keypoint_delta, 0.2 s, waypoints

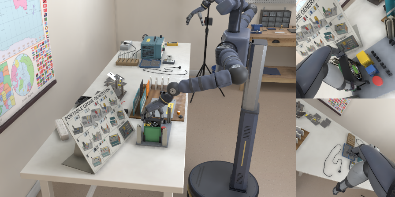R 360 468 2367, 0 100 0, -95 0 32, 96, tips 15 -12 123, 21 106 124, 4 106 125, -13 107 122, -28 104 102. L 24 789 1418, 0 100 -1, 99 0 -16, 75, tips 15 -2 125, 23 -92 126, 6 -92 126, -10 -43 56, -22 -42 51. Base. Camera 909, 0 42 91, 100 0 0

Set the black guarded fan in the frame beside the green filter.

R500500500 L501508501486500499514500496t500480500i500509500m499512499r500500500l500500500 B500500500
